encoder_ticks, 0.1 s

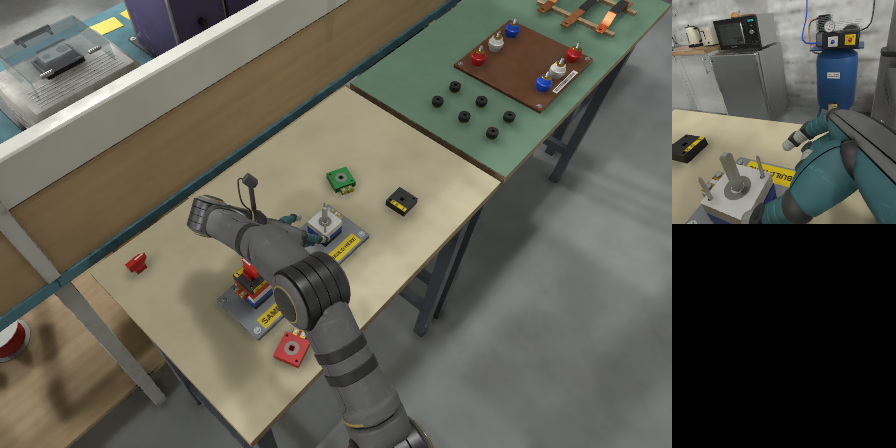R joints 17 50 14 71 124 -104 20, 462 -237 85, 4 -79 -62, -100 -5 0, 46, tips 13 -1 105, 13 78 106, 5 36 60. Torso joints 529. Base. Camera 22 169 950, 39 -42 -82, -72 -69 1
2244,2616,2203,2852,3455,870,2276,46,13,-1,105,13,78,106,5,36,60,529,0,0,2048

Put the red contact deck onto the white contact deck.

2225,2459,2247,3025,3500,857,2304,45,13,0,105,13,79,106,5,36,62,529,0,0,2048
